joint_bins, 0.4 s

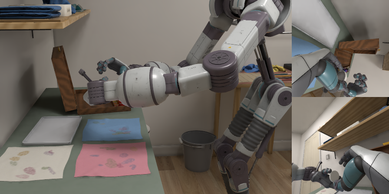R joints 42 23 -39 100 -56 5 128, 720 108 210, 32 90 -29, 69 -1 73, 63, tips 22 17 153, 30 99 155, 6 101 155. L joints 71 46 -60 68 139 -68 45, 761 186 187, -36 -92 17, -54 36 76, 40, tips 23 -24 154, 30 -85 154, 6 -84 155. Torso joints 499. Base. Camera 712 1601 553, -10 -95 -29, -99 11 0

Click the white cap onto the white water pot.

124 114 138 122 112 138 133 138 128 128 128 128 128 128 128 128 128 124 127 131 127 136 127 131 55 128 128 128 128 129 128 128 128 128 128 128 128 128
